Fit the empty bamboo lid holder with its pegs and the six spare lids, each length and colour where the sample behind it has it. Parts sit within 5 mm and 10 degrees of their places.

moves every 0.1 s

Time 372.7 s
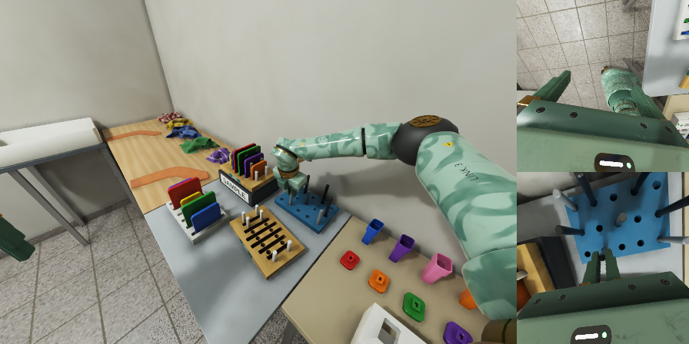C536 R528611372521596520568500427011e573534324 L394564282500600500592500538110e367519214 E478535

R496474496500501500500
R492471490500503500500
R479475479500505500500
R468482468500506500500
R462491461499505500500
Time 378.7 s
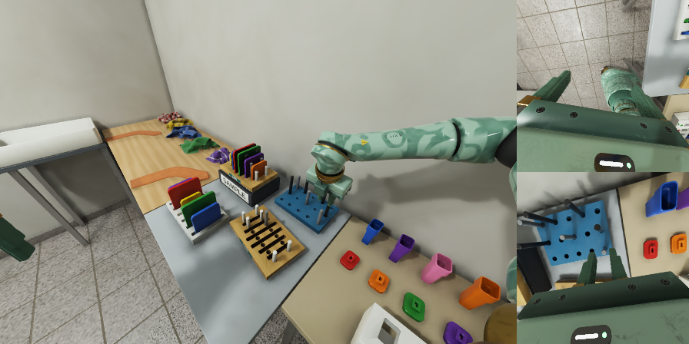C535 R550599349522596520568500427024e601527308 L394564282500600500592500538110e367519214 E478535

R499508500
R499517500
R499524499
R500525499
R500522499
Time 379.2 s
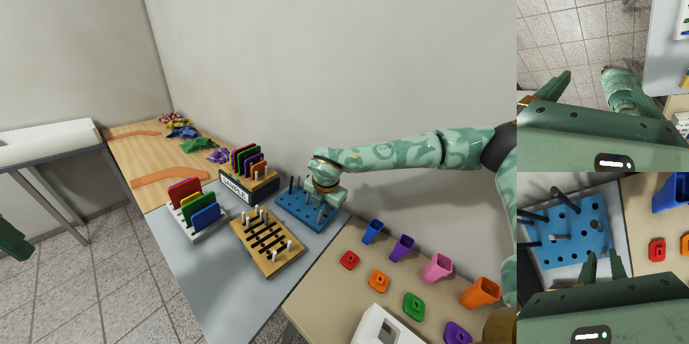C535 R550609349522595520568500427024e599531310 L394564282500600500592500538110e367519214 E478535

R500517499
R500510500
hold
hold
R500499499500500500476
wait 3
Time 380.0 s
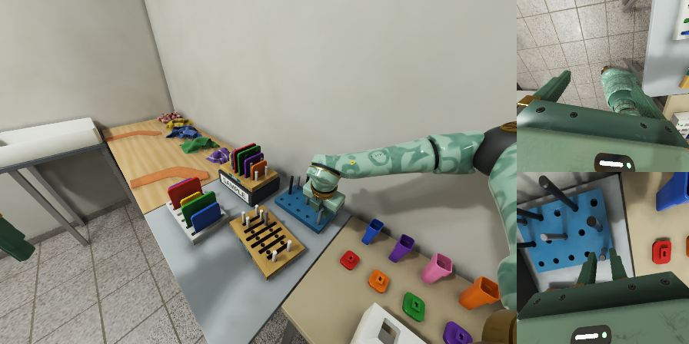C535 R550613349522595520568500427024e599533311 L394564282500600500592500538110e367519214 E478535

hold
hold
hold
hold
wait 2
R501491500
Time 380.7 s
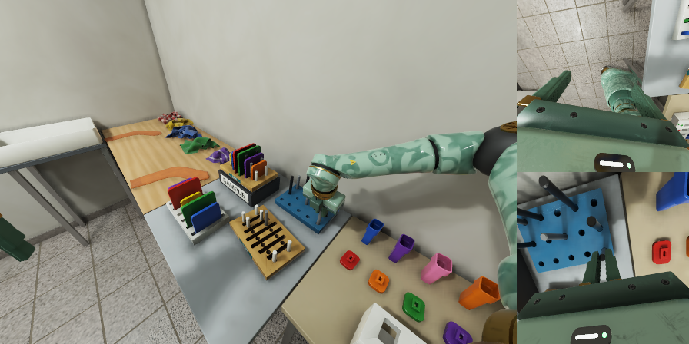C535 R550613349522595520568500427011e599533311 L394564282500600500592500538110e367519214 E478535

R500482500
R499473499500501500500
R497468497500502500500
R487467492500503500500
R474470485499504500500
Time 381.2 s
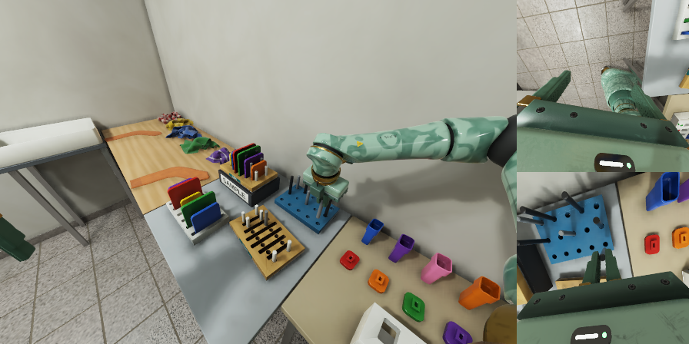C535 R546598347522596520566501425011e599528309 L394564282500600500592500538110e367519214 E478535

R461481478499505500500
R454493473500505500500
R452500471500504500500
R452503472499504500500
R460512476499504501500
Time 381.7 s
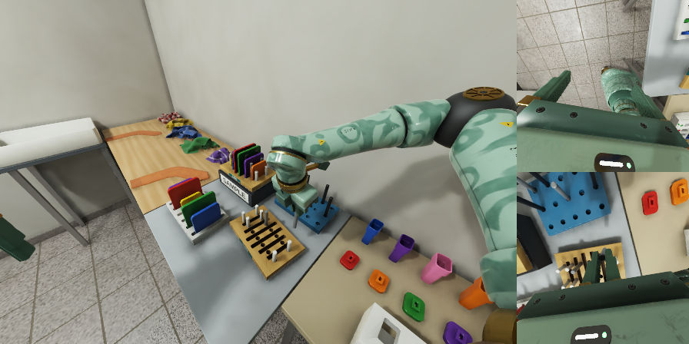C535 R522595334525595517559499420011e580523319 L394564282500600500592500538110e367519214 E478535

R470522482499504501500
R484525490500503501500
R494521496
R500512499
hold
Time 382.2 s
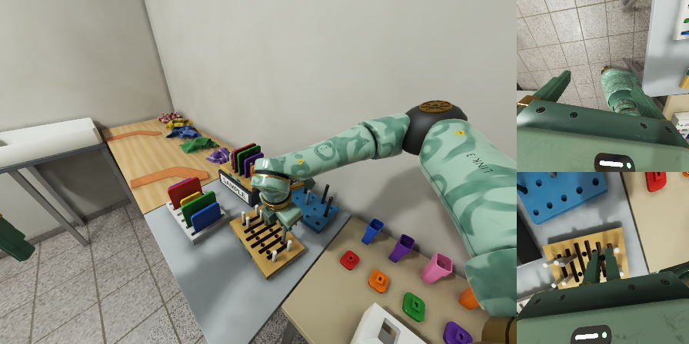C535 R516605330524596516556500417011e571528323 L394564282500600500592500538110e367519214 E478535

hold
R500500499
R500501499
R499504499
R498508499
R499510499
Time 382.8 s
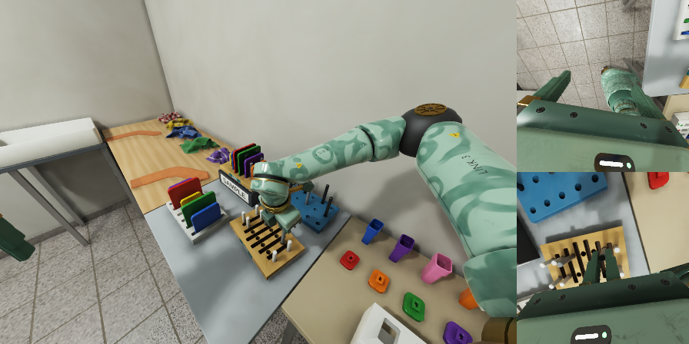C535 R516607330524596516557500418011e570530324 L394564282500600500592500538110e367519214 E478535

R500511500
R500512500
R500513499
R500514499
R501514500
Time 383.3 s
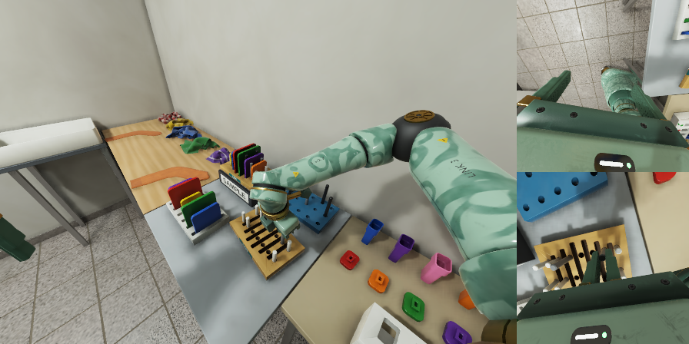C535 R515612330525595517557500418011e569533325 L394564282500600500592500538110e367520215 E478535

R501510500
hold
hold
R502504500
R502500500499500500510
R501499500499500500507
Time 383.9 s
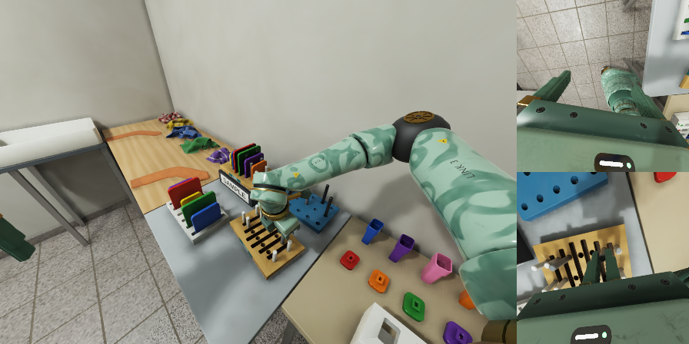C535 R516612330525596517557500418011e569533324 L394564282500600500592500538110e367519214 E478535

R501499500500500500500
hold
hold
hold
R500491500
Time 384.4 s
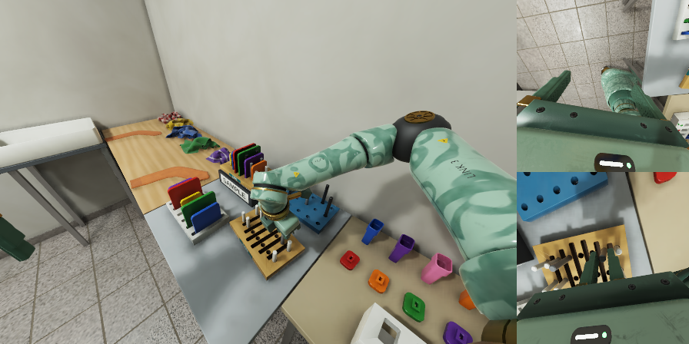C535 R516612330525596516557500418018e569533324 L394564282500600500592500538110e367519214 E478535

R501482500
R502474503500499500500
R506471508500498500500
R515476522500497500500
R524485536500496500500
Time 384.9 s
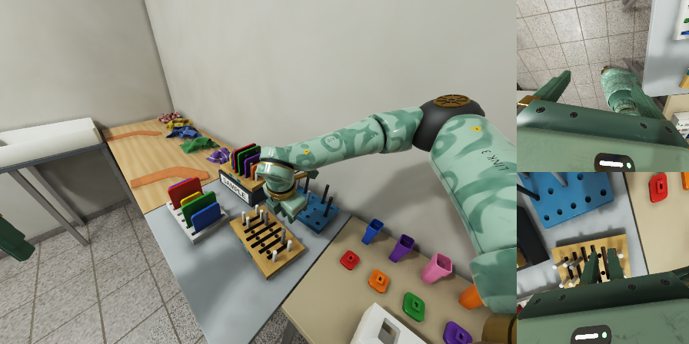C535 R520600337524596517559500420018e574526322 L394564282500600500592500538110e367519214 E478535

R530493544500496500500
R533497547501496500506
R533499548501496499500
R533500548501496499500
R531500546501496500500
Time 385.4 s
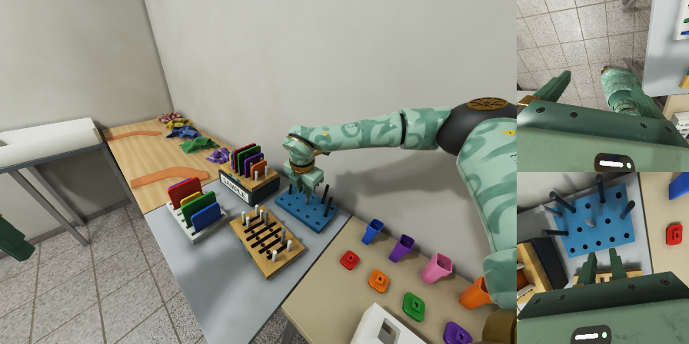C535 R537599361522596519565500424024e585526318 L394564282500600500592500538110e367519214 E478535

R529500542501496500500
R523500532500497499500
R516500521500498499500
R507500511
hold
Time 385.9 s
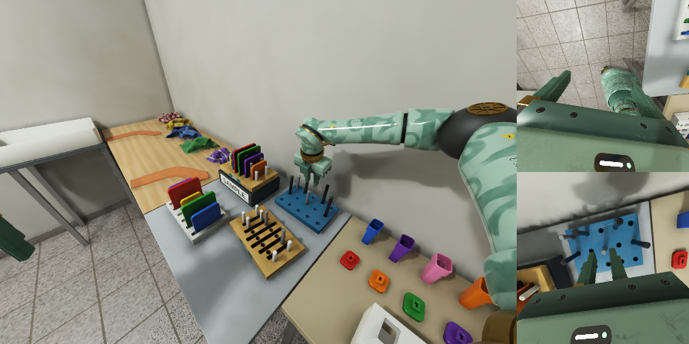C535 R545599374522596519568499427024e586528317 L394564282500600500592500538110e367519214 E478535

R500500500501500500500
hold
R500501499
R499508499
R498516499
